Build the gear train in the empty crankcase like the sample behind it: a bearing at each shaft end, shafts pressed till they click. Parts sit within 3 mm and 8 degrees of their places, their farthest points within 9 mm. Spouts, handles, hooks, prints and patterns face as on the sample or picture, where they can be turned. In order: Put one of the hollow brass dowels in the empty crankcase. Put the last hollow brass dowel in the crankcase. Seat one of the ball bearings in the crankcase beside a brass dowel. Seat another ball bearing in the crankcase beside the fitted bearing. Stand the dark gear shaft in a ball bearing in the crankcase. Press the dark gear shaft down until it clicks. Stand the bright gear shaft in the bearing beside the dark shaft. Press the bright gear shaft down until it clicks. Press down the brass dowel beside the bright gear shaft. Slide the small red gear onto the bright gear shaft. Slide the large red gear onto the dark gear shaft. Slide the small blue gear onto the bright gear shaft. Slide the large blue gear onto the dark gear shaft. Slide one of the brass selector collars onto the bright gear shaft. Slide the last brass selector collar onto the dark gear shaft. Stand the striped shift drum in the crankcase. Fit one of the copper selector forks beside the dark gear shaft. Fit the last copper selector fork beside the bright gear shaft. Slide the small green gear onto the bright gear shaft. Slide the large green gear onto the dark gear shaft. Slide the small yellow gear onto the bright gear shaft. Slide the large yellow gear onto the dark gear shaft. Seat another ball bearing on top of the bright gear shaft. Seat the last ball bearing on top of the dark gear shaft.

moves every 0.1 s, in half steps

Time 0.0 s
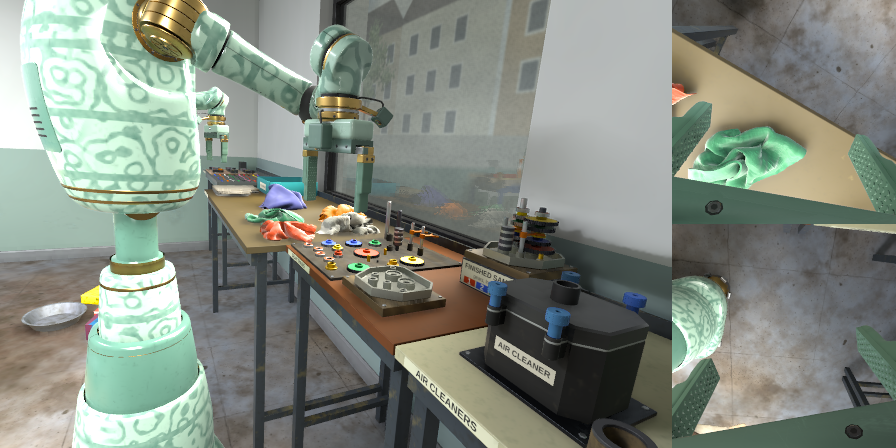C512 R497520397500600499567500426110e487476469 L388519605500600499433500574110e316469602

hold
B501499497
B503496488
B506492475
B509488463
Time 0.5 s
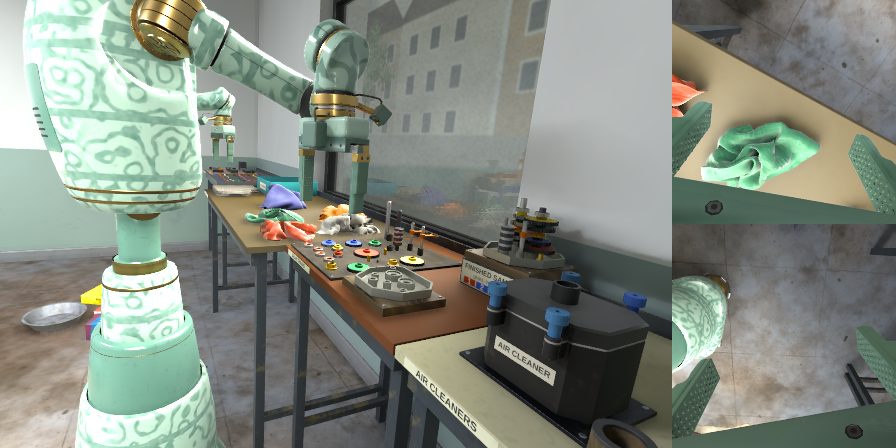C512 R495520391500600499563499423110e488476464 L397520604500600499437500577110e322469603

B511485452
B513482442
B515479434
B516477429
B517475425
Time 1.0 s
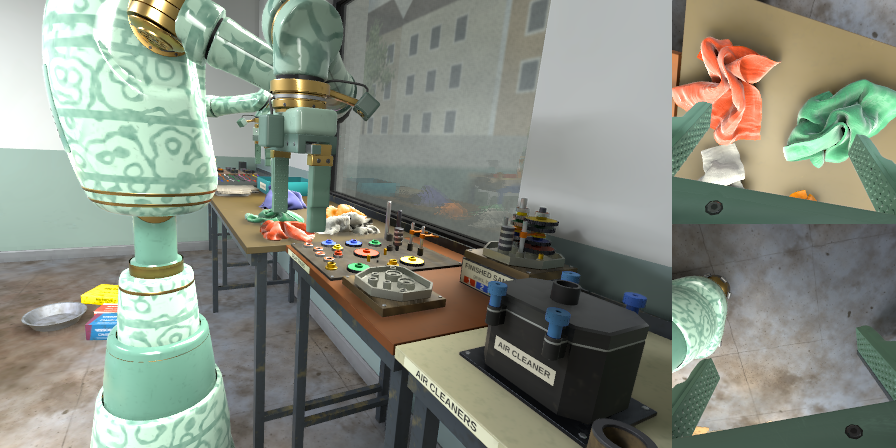C512 R484520361499600499543500410110e494476436 L438520591499600499457500590110e363469609

B517475423
B517475423
B517476426
B516477431
B514480437
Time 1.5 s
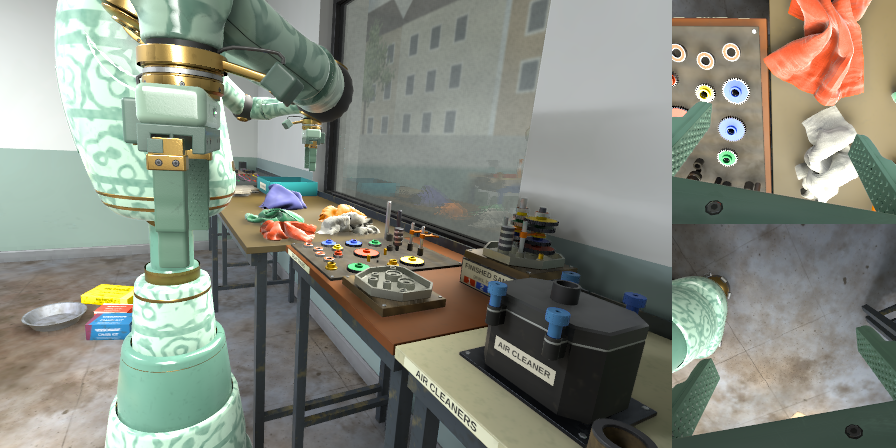C512 R462520331499600500517500401110e491476400 L481520565499600500483500599110e414469602

B512483445
B510486455
B508489466
R498498502 L498500502 B506493478
B503497490
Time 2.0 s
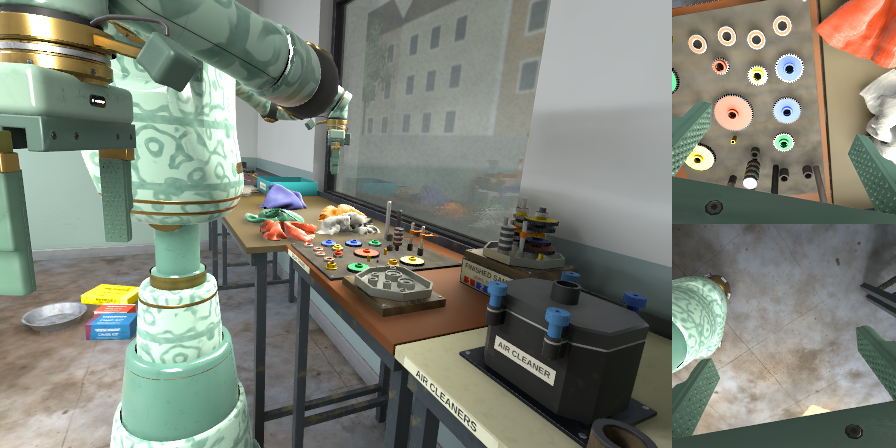C512 R448521318499600500503500400110e486476381 L499519548499600500497500600110e441469592

hold
hold
hold
hold
hold
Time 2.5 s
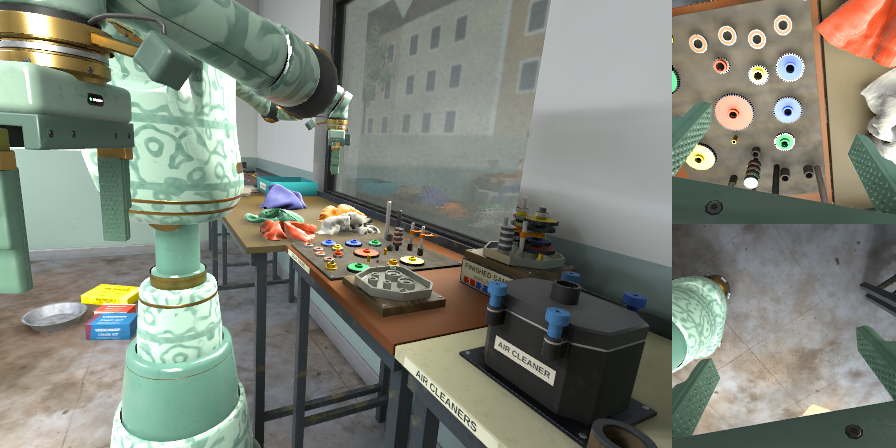C512 R448520319499600500503500400110e486476380 L498520548499600500497500600110e441469592

hold
hold
hold
L500500498500502500500
L504500498500510498500
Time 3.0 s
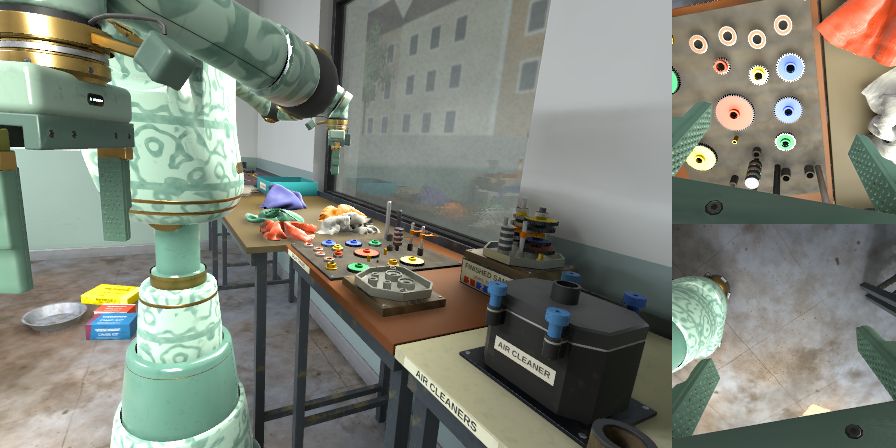C512 R448520319499600500503500400110e486476380 L499520548499600500498500600110e441469592

L508502496502520498500
L510504494504530496500
L514506490506540494500e512502494
L518506486506550494500e518500492
L522506484508560494500e520504488
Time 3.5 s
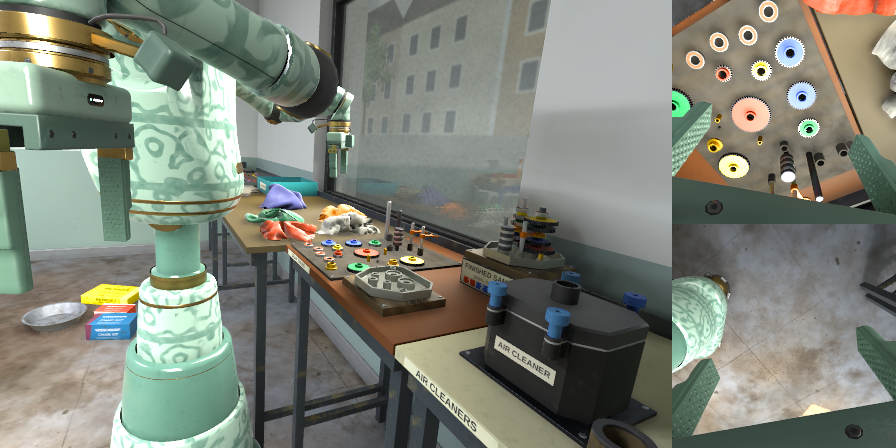C512 R448520319499600500503500400110e486476380 L503521545504600503534495594110e444471590

L526506482510568494500e522508486
L530506480514576492500e524508484
L530506476516582492500e524508484
L532502474520586494500e528506482
L534500474522588494500e530504480
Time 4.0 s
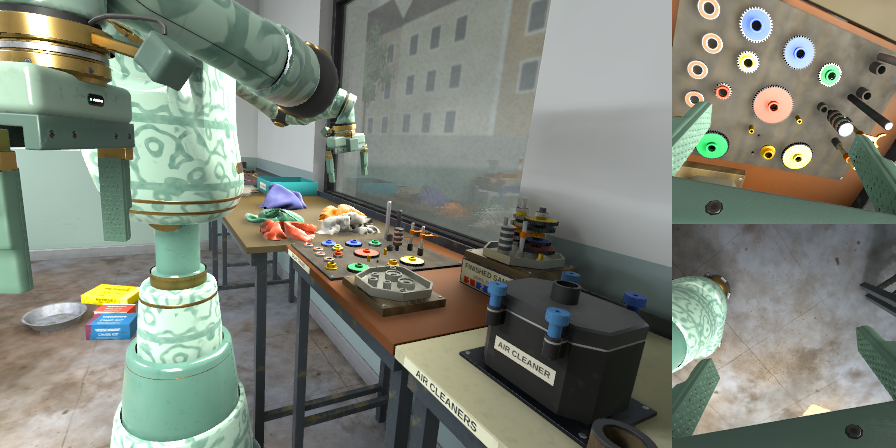C512 R448520319499600500503500400110e486476380 L511523539516598511588481543110e451473586

L536500472524590494500e528504480
L536498470528590494500e528504478
L534496470530588496500e528504478
L532494470530586496500e526502478
L530492470532582498500e524500480
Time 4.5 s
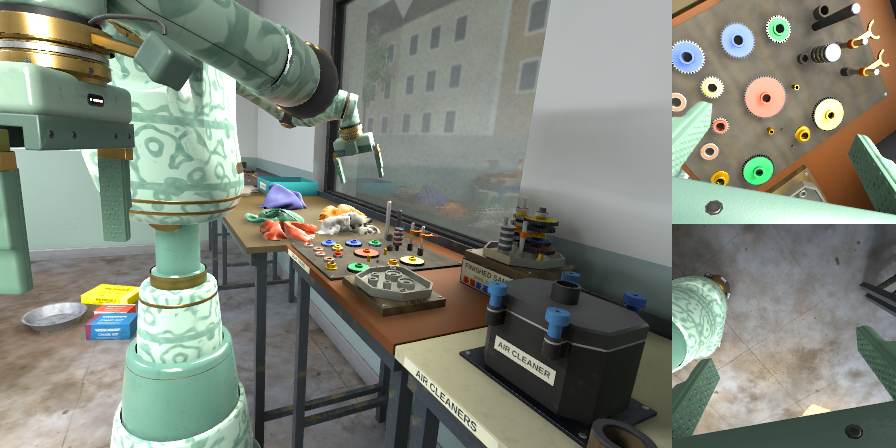C512 R448520319499600500503500400110e486476380 L520522532530594516592477467110e459474580

L528492472532574498500e524498480
L526492474530566498500e520498484
L522492476528560498500e518498486
L518490478524550498500
L514492482520540498500
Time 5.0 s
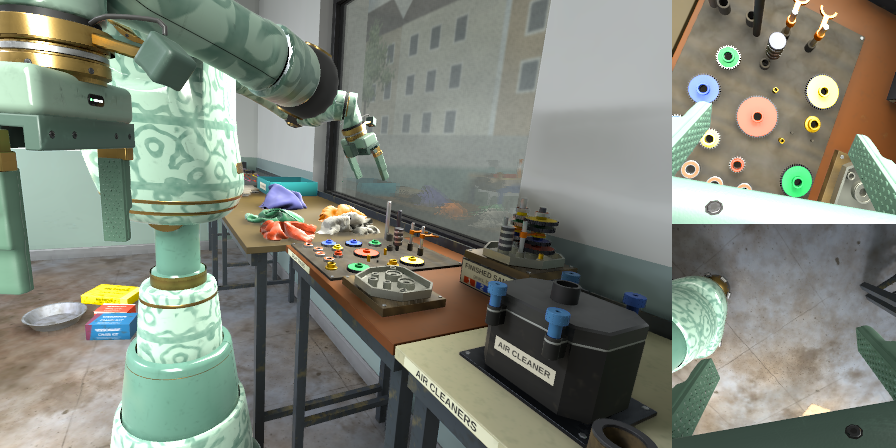C512 R448520319499600500503500400110e486476380 L527520525543588520552494415110e464473576

L512494486516530498500
L506496492510520500500
L502498498506510500500
hold
hold
hold
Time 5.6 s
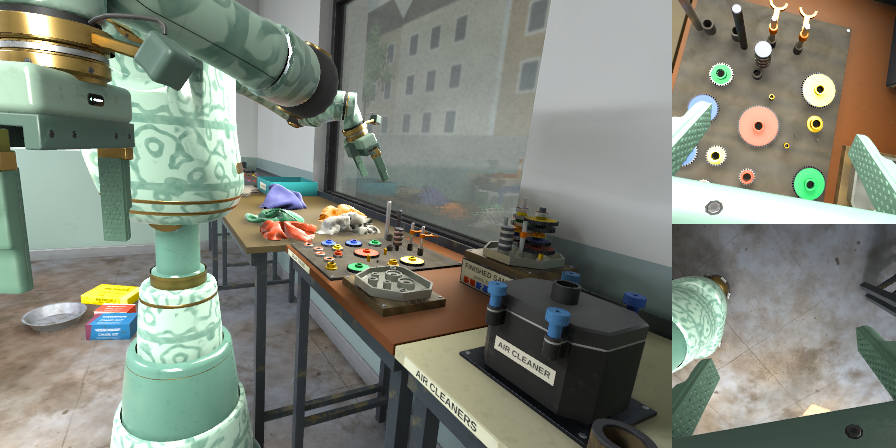C512 R448520319499600500503500400110e486476380 L528519523546587520540500408110e466473574

R500508500e502506500 L500508500e502506500
R500522500e504520500 L500522500e502518502
R500538500e504534498 L500538500e504534502
R500548500e504544498 L500548500e502544502
R500552500e502548500 L500552500e502546502
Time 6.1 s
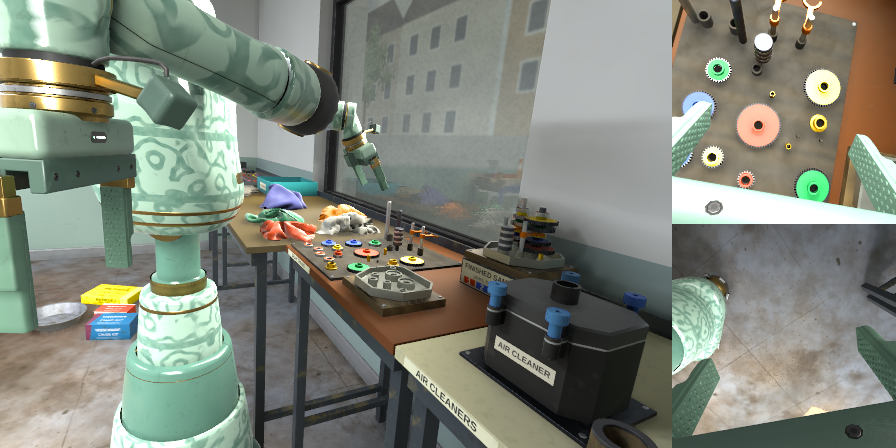C512 R448527319499600500503500400110e486483380 L528526523546587520540500409110e466480574

R498544500e504542498 L498544500e504540502
R498540500e506538498 L498540500e504540502
R498540500e506536498 L500540500e504540502
R500536500e508534496 L500536500e506536502
R500526500e512526494 L500526500e508532504
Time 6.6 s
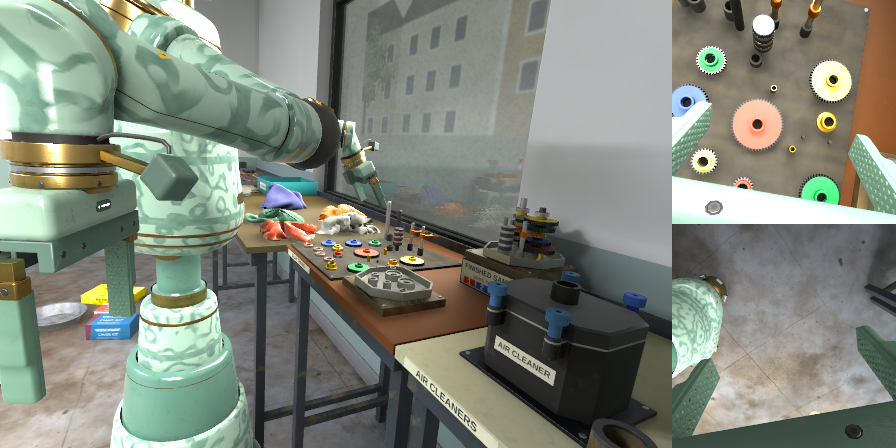C512 R448540319499600500503500400110e488494379 L528539523546587520540500409110e467490575

R500514500e510512494 L498512500e506520504
hold
R498498500
hold
hold
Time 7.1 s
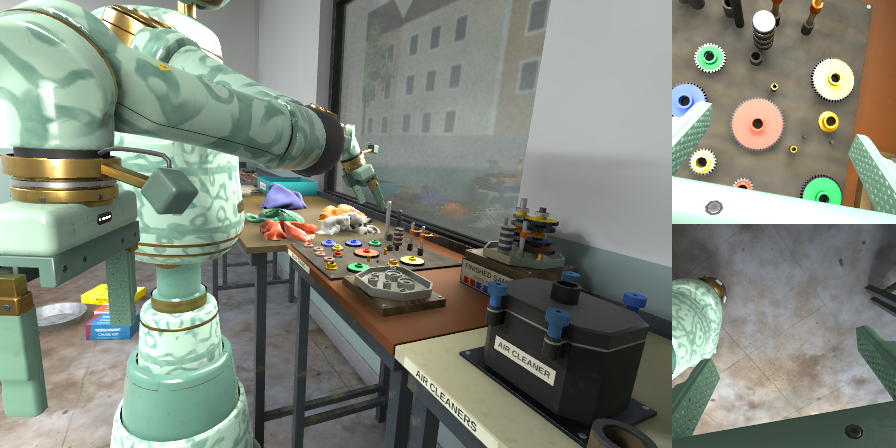C512 R448541319499600500503500400110e489495378 L528540523546587520540500409110e468493576

L500512496500500500460
L500524488500500500460
L500542478500500500460
L502558470498498500460
L502576468498498502460
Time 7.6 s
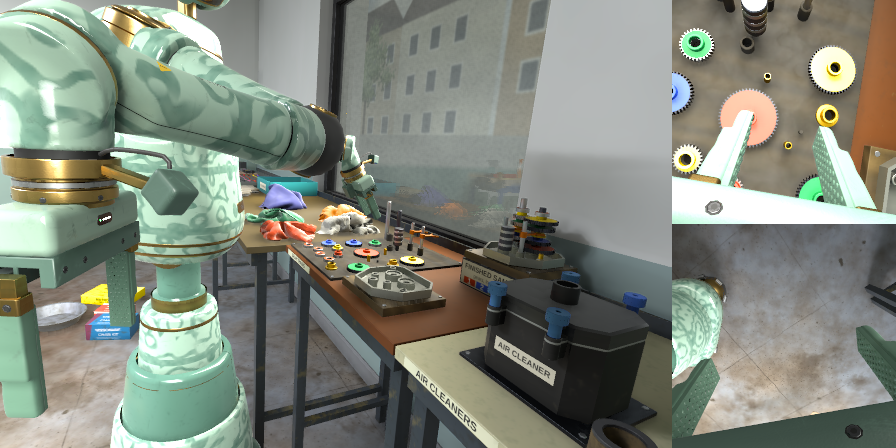C512 R448542319499600500503500400110e489495378 L529549519545587520541500409034e469498571

L500584470500500502488
L500582478
L500572486
L500554494
L498534498
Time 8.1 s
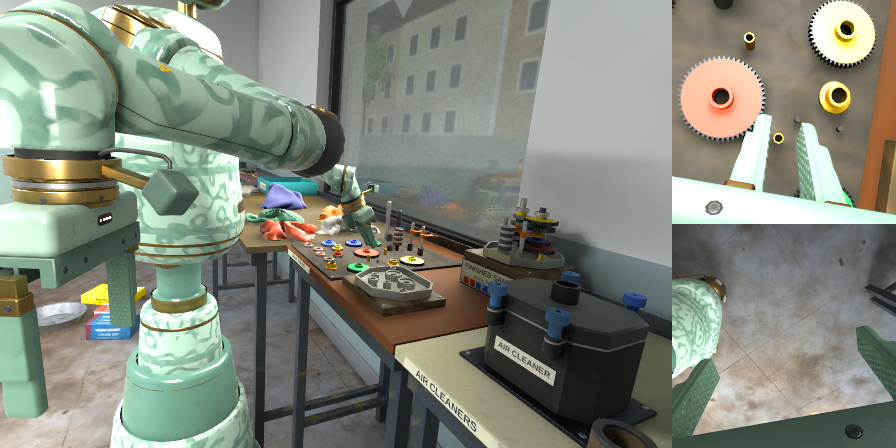C512 R448542319499600500503500400110e489495378 L529569513544587521541501409022e469507564

L498516502
hold
hold
L500498500
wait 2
L500504500
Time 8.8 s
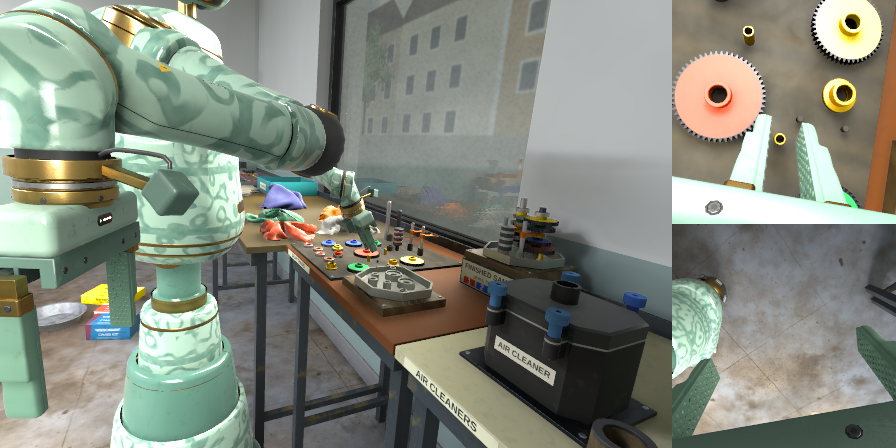C512 R448542319499600500503500400110e489495378 L529571514545587520541500409022e469508564

L500512498
L498518498
L498520500
L500514500
L500506500
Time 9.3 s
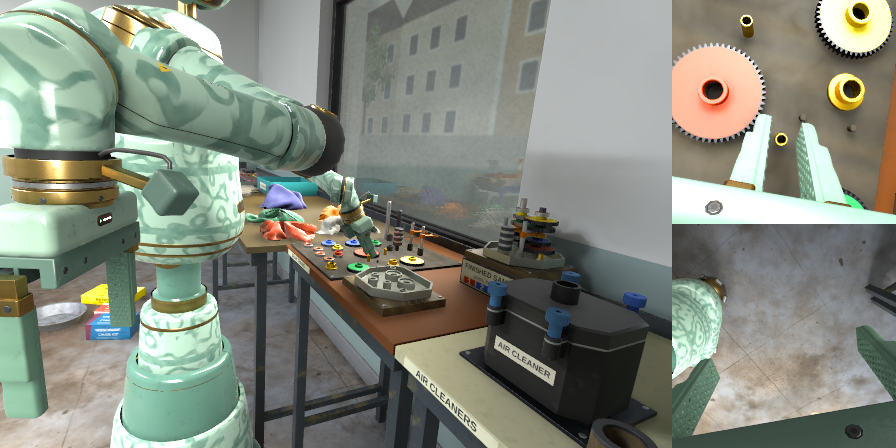C512 R448542319499600500503500400110e489495378 L529575513545587520541500409022e468509563

L500502500
hold
L498500500500500500478
hold
hold
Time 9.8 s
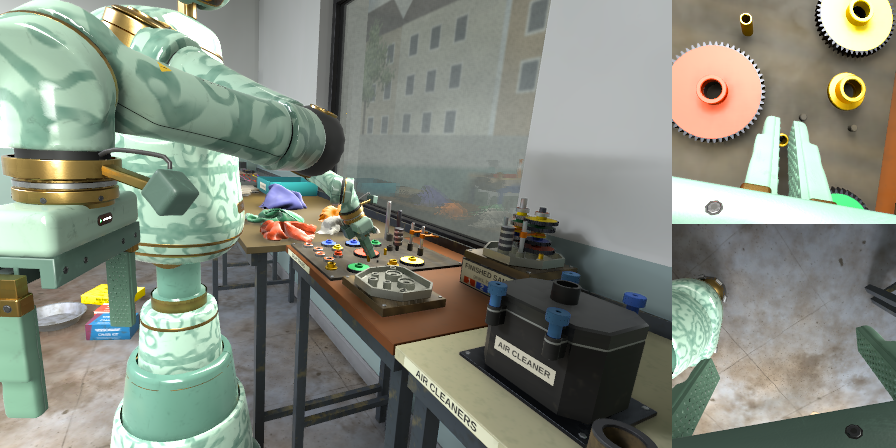C512 R448542319499600500503500400110e489495378 L529576513545587520541500409009e468510563

hold
L500492500
L500478500
L502460488
L506446466500502500500
L510448436500506500500
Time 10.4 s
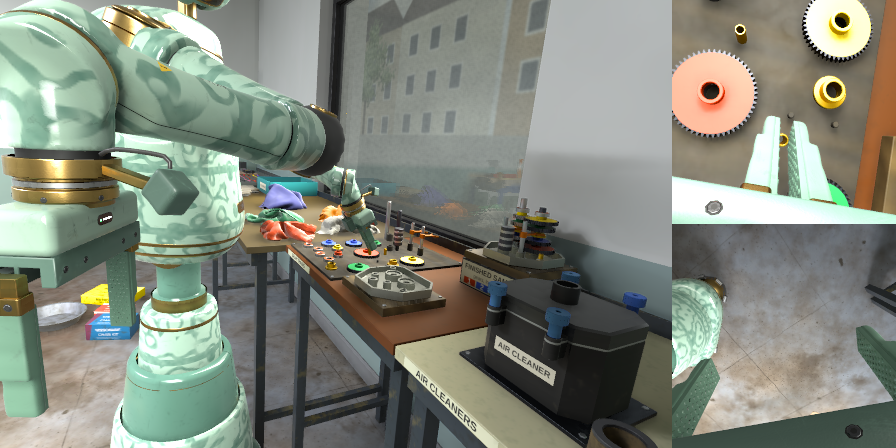C512 R448541319499600500503500400110e489495378 L529568510545587520540500409009e470508562

L515464412500512500500
L517478398500514500500
L517486392500514500500
L517488392500514498500
L517488394500512498500
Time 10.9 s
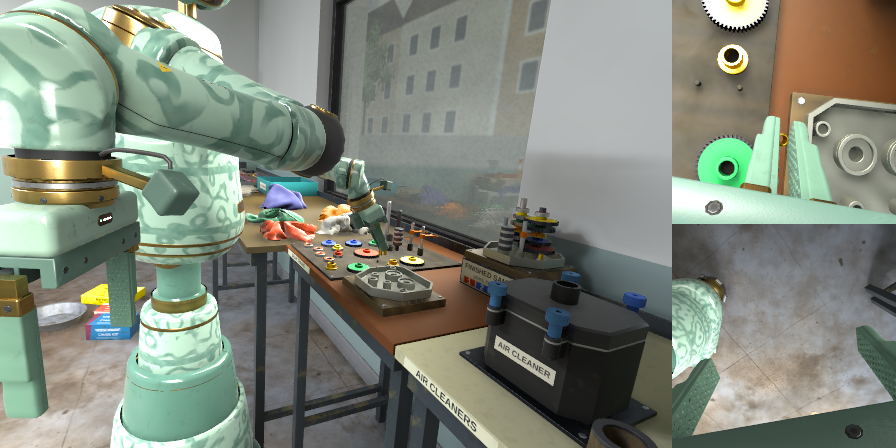C512 R448542319499600500503500400110e489495378 L534562483547587515529501404009e480508542

L517488394498512500500
L517488392498514500500
L517488392500514498500
L517490392500514498500
L515498398498512500500
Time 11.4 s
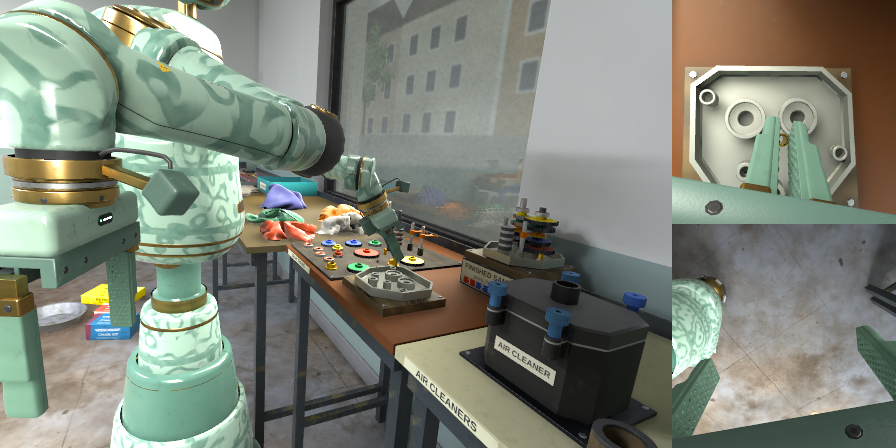C512 R448542319499600500503500400110e489495379 L538559454548587509518501402009e484505516

L515512408498510500500
L510524434498508498500
L504530470
L500524494
L500512502
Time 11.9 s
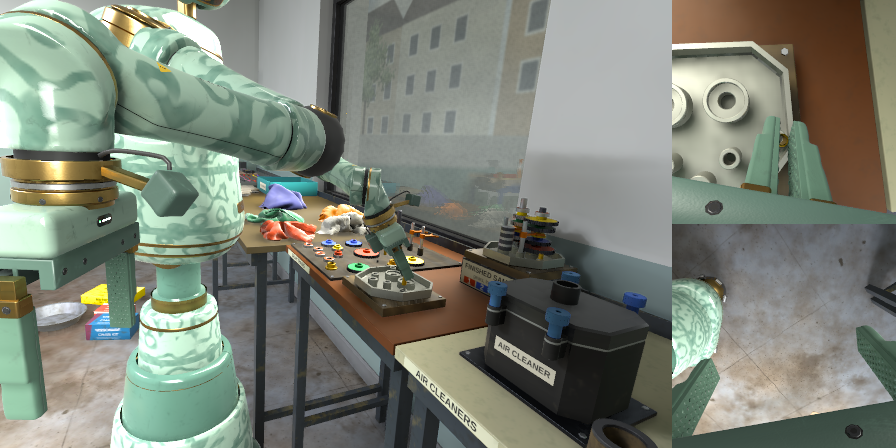C512 R448542319499600500503500400110e489495378 L541565440549587506512500401009e481503500

L500504502
hold
hold
L500502502
L498506504
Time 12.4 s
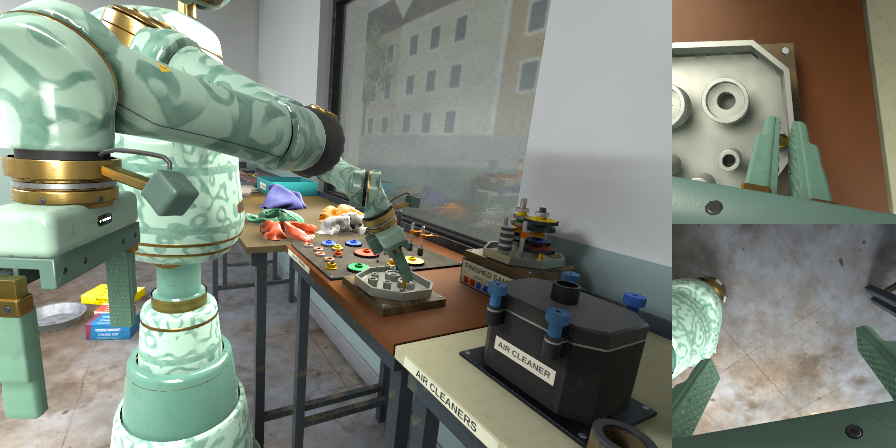C512 R448542319499600500503500400110e489495378 L541565440549587506512500401009e481504500

L498510502
L500512500
L500516500
L498518502
L498520502500500502500
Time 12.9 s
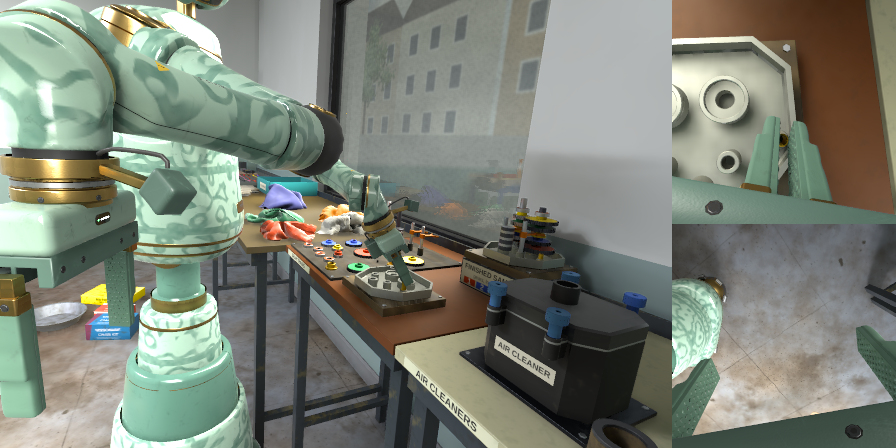C512 R447541319499600500503500400110e489495378 L540568440550587506512500401009e480504499

hold
hold
hold
L500524502500500504500
L500532502
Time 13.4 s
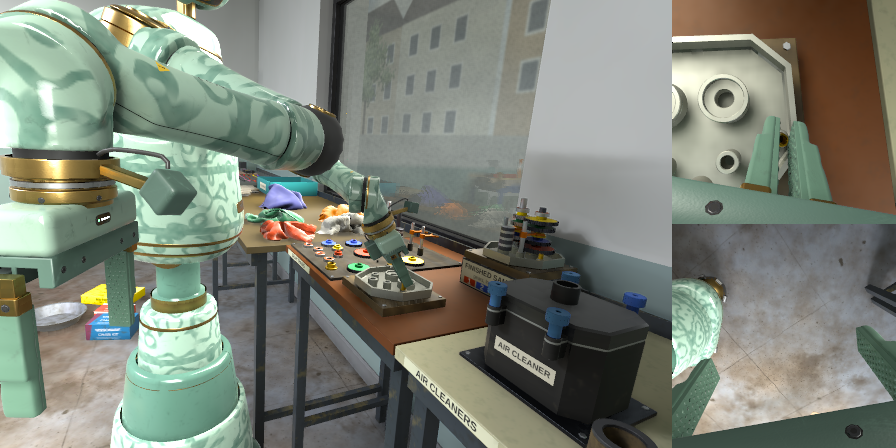C512 R447542319499600500503500400110e489495379 L540568440549587506512500401009e480504499

hold
L500530504
hold
hold
L498538504500500508500
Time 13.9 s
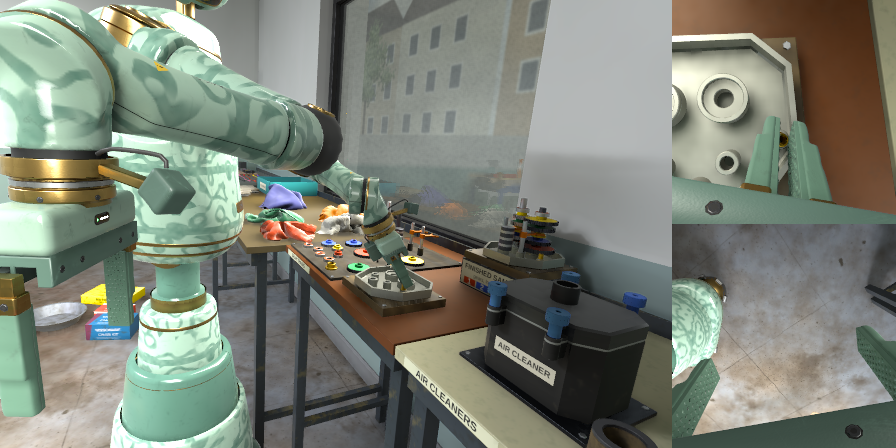C512 R447541319499600500503500400110e489495379 L540569440550587506512500401009e480505498

L498544504
L498542502498498508500
hold
hold
R506502498 L500522502500500504500
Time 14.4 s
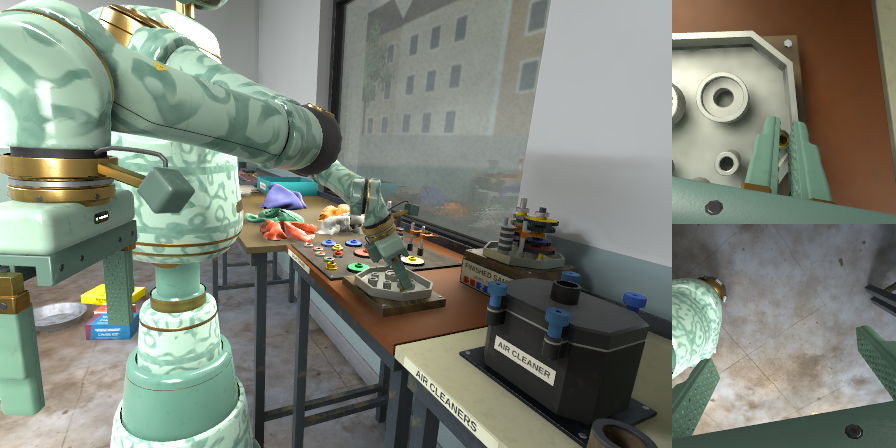C512 R447541319499600500503500400110e489495379 L540569440549587506512500401009e479504497

L500508502500500502510
L500504502500500500508
L500494502
L498482502
L500470508
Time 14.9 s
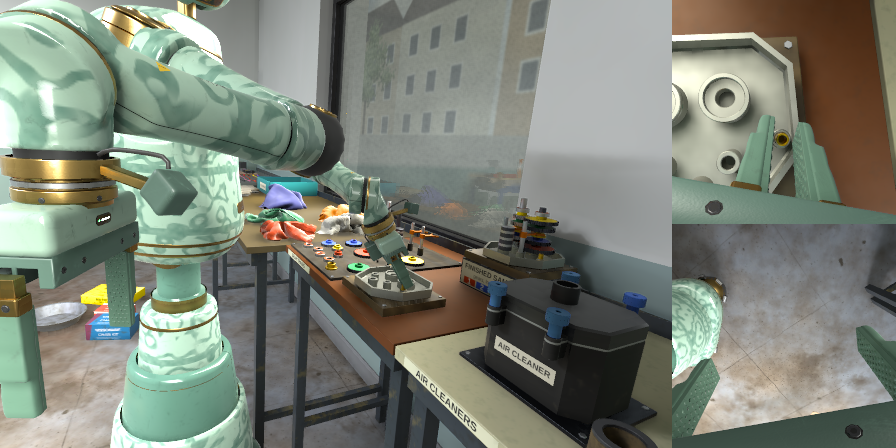C512 R447542319499600500503500400110e489495378 L540568440549587506512500401017e480505499

L502468540500496500500e520492550
L501474576500492500500
L501486600500490502500
L503496612500490502500
L503500614500490500500
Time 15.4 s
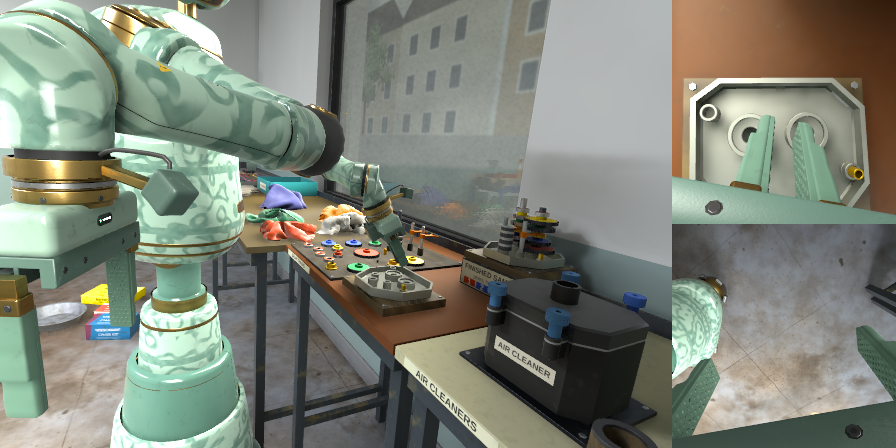C512 R448542319499600500503500400110e489495378 L541563463548587509519500402017e484505520

L503502614500490500500
L503502616500488500500
L501502616502488500505
L501502614502490500500
L503500612500490500500
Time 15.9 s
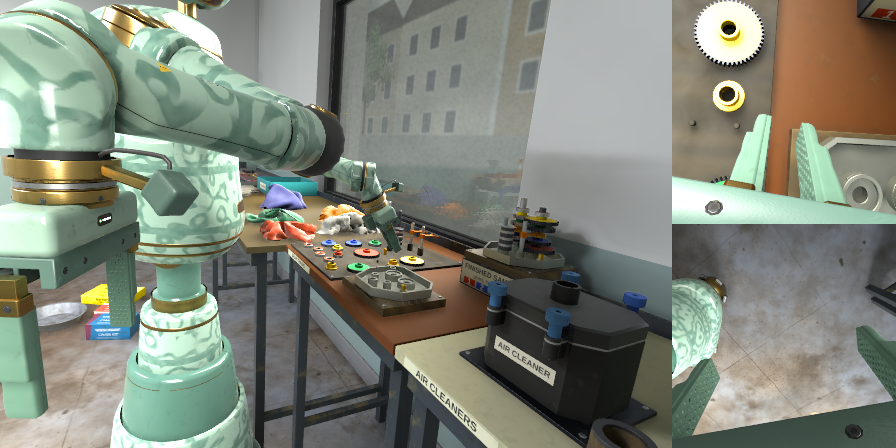C512 R448542319499600500503500400110e489495378 L542564494548587514529500404022e480506545

L503500612500490502500
L503502612500490502500
L503502612500488500500
L503504612500488500500
L501516602502490500500
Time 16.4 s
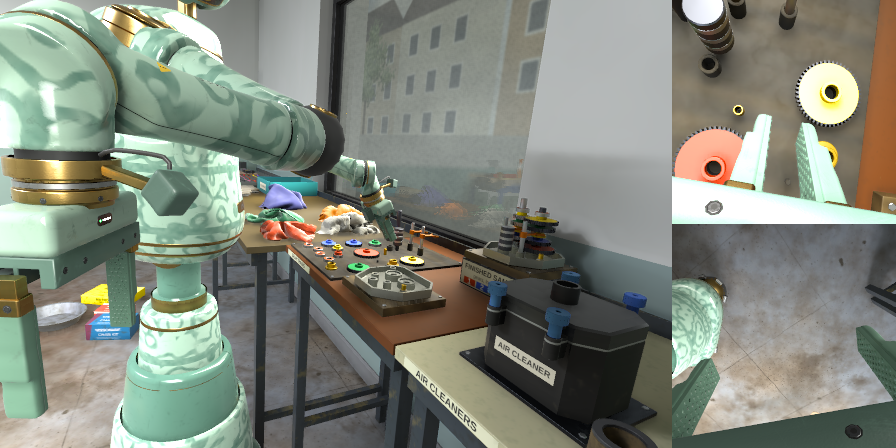C512 R448542319499600500503500400110e489495378 L544565524545587519538500408022e472502565

L501526586502492500500
L502532550
L500532518
L498520500
hold
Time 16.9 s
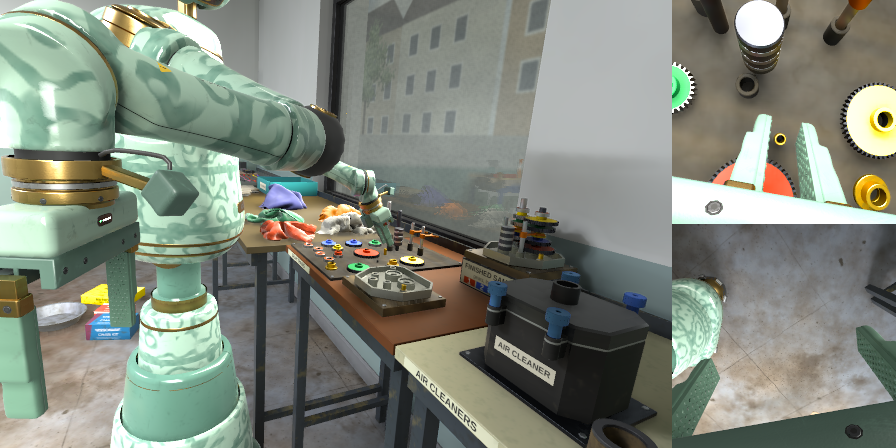C512 R448542319499600500503500400110e489495378 L544571533545587520541501409022e468503569

hold
hold
L500506500
L500512500
L498516500
L498518500
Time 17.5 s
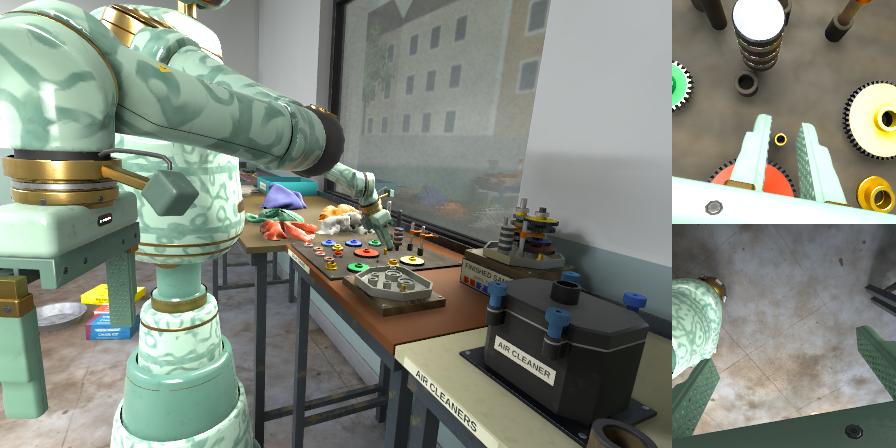C512 R448542319499600500503500400110e489495379 L544574533545587521541501409022e468504568

L498514500
L500508500
hold
hold
L500498500500500500478
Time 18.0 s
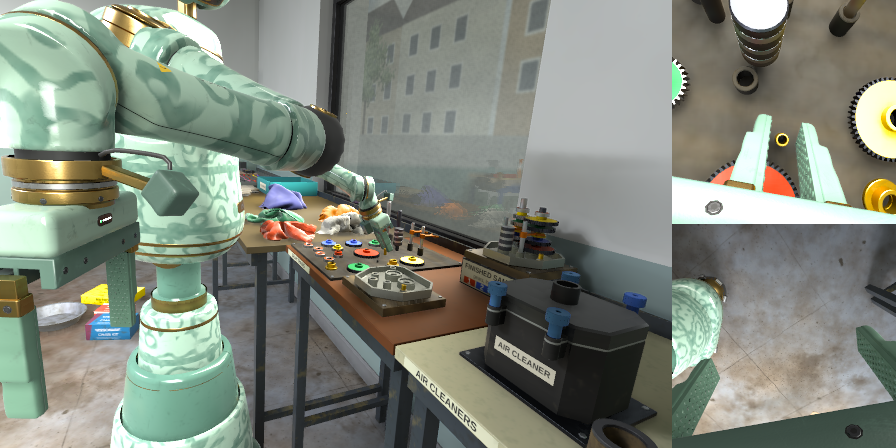C512 R448542319499600500503500400110e489495379 L544576533545587520541501409022e468505568

hold
hold
hold
L498496500
L498486500
L500472498
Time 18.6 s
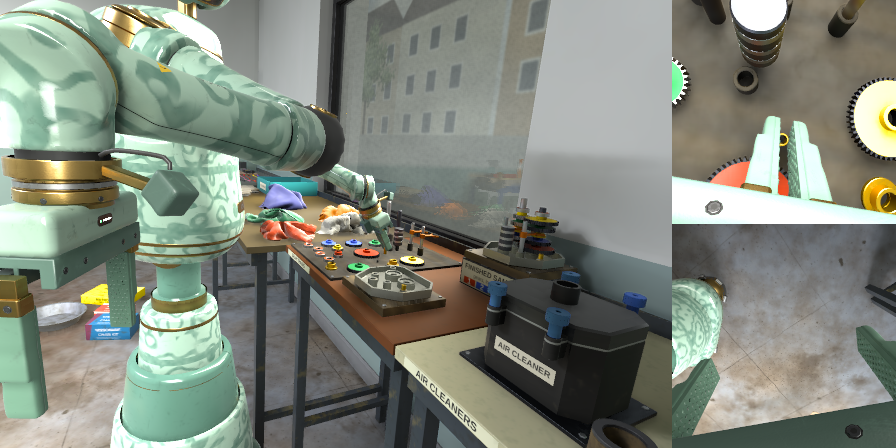C512 R448542319499600500503500400110e489495378 L544575533545587520540501409009e468504568

L498454480
L496442460e518480496
L494448432e528486476
L495462410
L495472400
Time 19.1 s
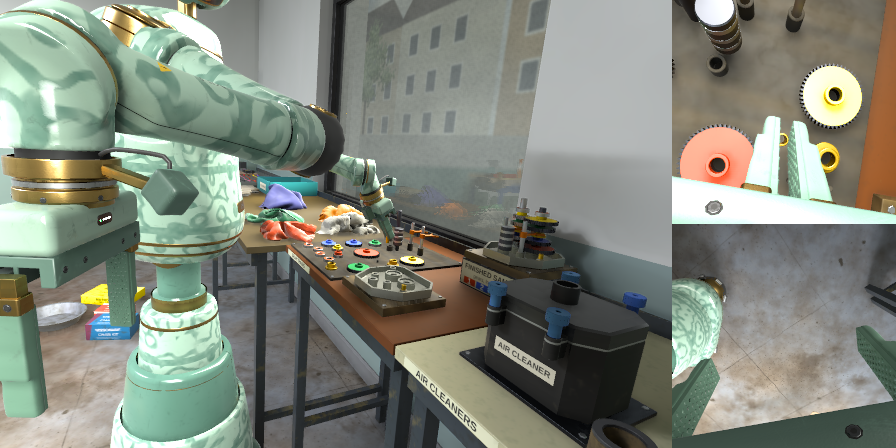C512 R448542319499600500503500400110e489495379 L543562519545587520540501409009e473501564

L495478398
L495480398
L493482398
L493484398
L495490400
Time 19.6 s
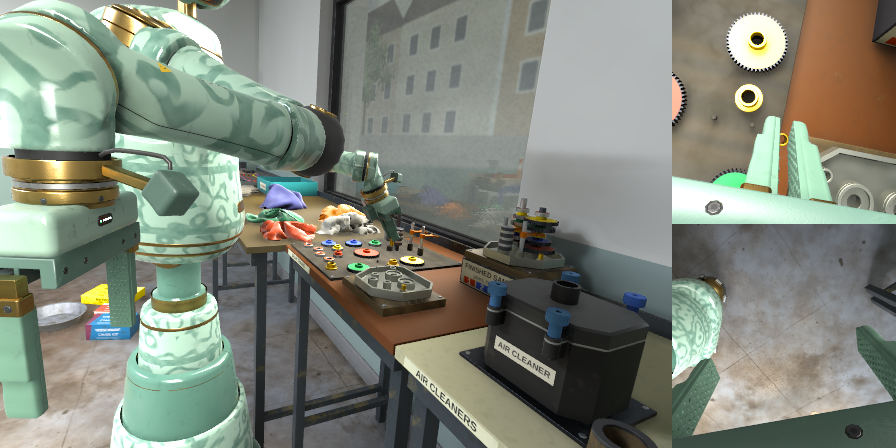C512 R448542319499600500503500400110e489495379 L541558494545587521541501409009e482503544

L497514416
L496536438
L496542468
L498534490
L498518500
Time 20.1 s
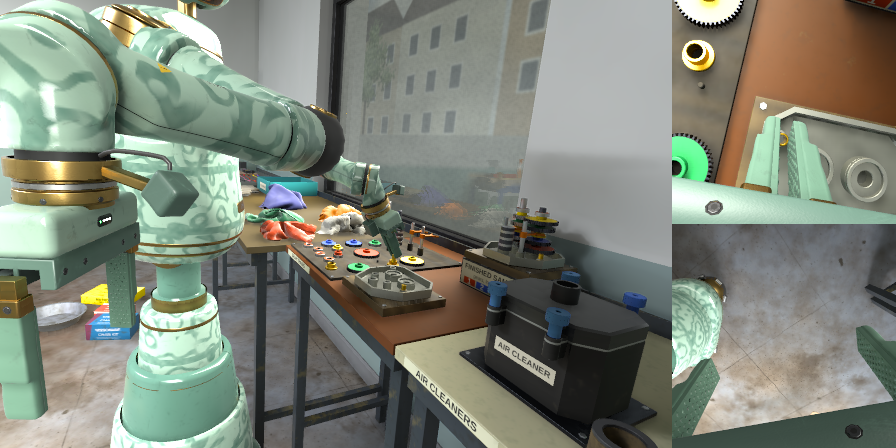C512 R448542319499600500503500400110e489495379 L540564477545587521541501409009e483507530

hold
hold
hold
L500504500
L500508500
L498510500
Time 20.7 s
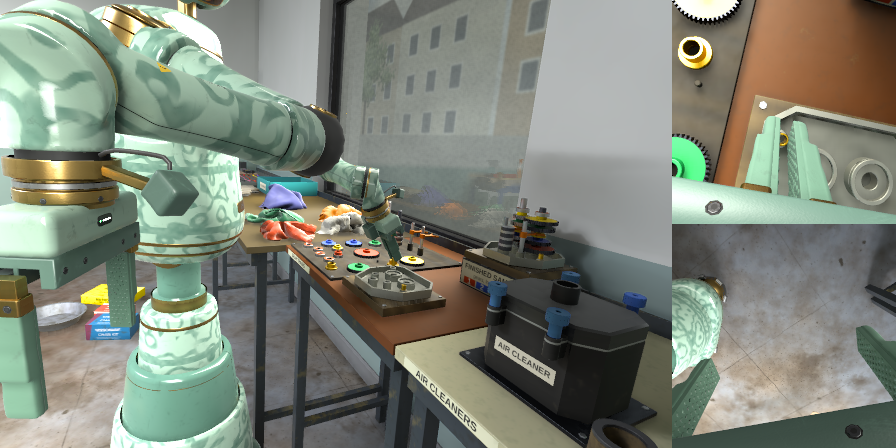C512 R448542319499600500503500400110e489495379 L541566477545587521541501409009e482507530

L498510500
L500514502
L500518502
L500518502
hold
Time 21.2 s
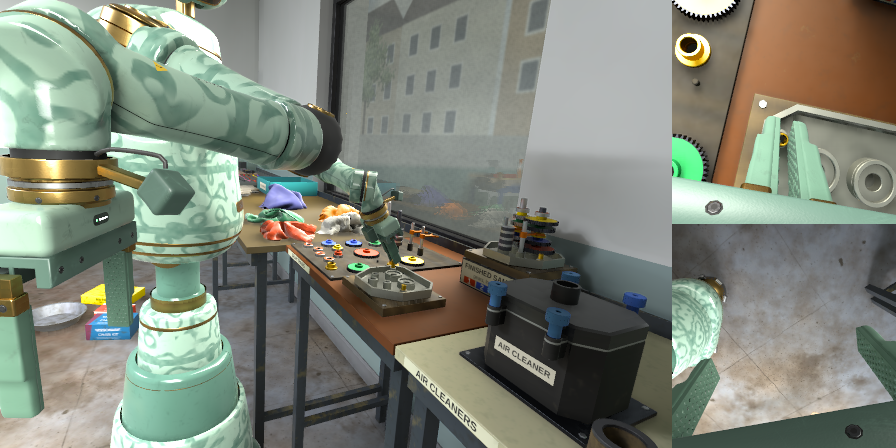C512 R447542319499600500503500400110e489495379 L540567477546586521540500409009e482508529

hold
L498528502498500504500
L498536502
L498538502498500506500
hold
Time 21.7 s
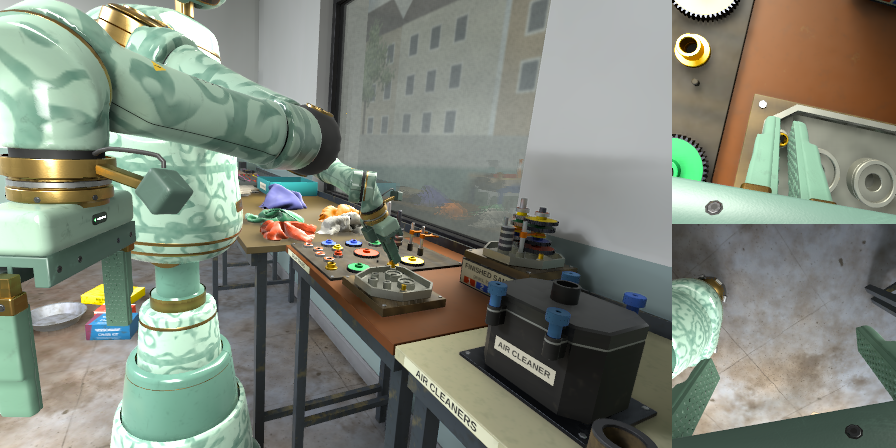C512 R447542319499600500503500400110e489495379 L540567477546586520540500409009e482508529

hold
hold
L500514502498500502500
L500506502500500500510
L500504500500500500508
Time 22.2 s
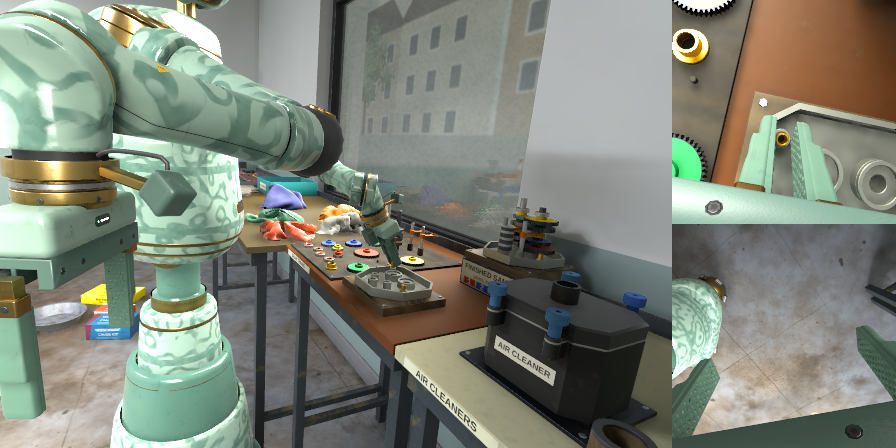C512 R448542319499600500503500400110e489495378 L540570478545587520540501408019e482509529

L500496500
L496482500
L492472504
L472472522
L446480542
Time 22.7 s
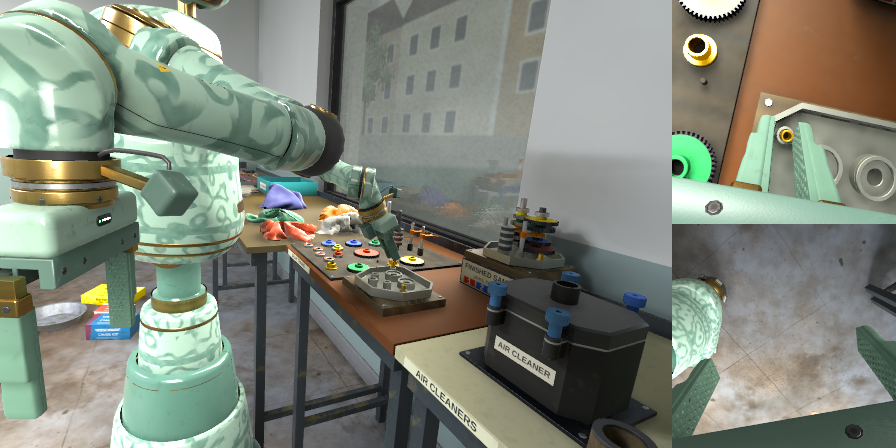C512 R448542319499600500503500400110e489495378 L538565479545587520540500408017e481508533

L428492558
L418500563500498500528e471508580
L414506565
L416508565502500502500
L416510565
